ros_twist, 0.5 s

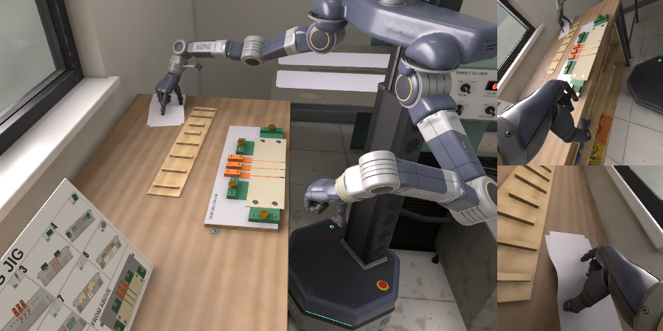R 535 -579 833, 2 1 -100, 85 52 2, 65, tips 16 -9 123, 16 97 126, 7 44 74, -10 40 66, -21 39 59. L 390 299 938, 0 0 -100, -26 97 0, 25, tips 17 -19 107, 16 -75 108, 6 -44 74, -10 -40 66, -21 -39 59. Base. Camera 834 819 1578, -34 -73 -60, -91 42 1

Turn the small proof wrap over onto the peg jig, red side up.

right_twist: {linear: {x: -0.006, y: -0.012, z: 0.045}, angular: {x: 0.00, y: -0.05, z: -0.07}}
right_gripper: {position: 0.043}
right_thumb: {thumb_x: -0.002, thumb_y: 0.027, thumb_z: -0.006}
right_index: {index_x: -0.003, index_y: -0.022, index_z: -0.016}
right_middle: {middle_x: 0.000, middle_y: 0.000, middle_z: 0.000}
right_ring: {ring_x: 0.000, ring_y: 0.000, ring_z: 0.000}
right_little: {little_x: 0.000, little_y: 0.000, little_z: 0.000}
left_twist: {linear: {x: 0.001, y: 0.000, z: 0.000}, angular: {x: 0.00, y: 0.00, z: 0.00}}
left_gripper: {position: 0.025}
left_thumb: {thumb_x: 0.000, thumb_y: 0.000, thumb_z: 0.000}
left_index: {index_x: 0.000, index_y: 0.000, index_z: 0.000}
left_middle: {middle_x: 0.000, middle_y: 0.000, middle_z: 0.000}
left_ring: {ring_x: 0.000, ring_y: 0.000, ring_z: 0.000}
left_little: {little_x: 0.000, little_y: 0.000, little_z: 0.000}
cmd_vel: {linear: {x: 0.000, y: 0.000}, angular: {z: 0.000}}
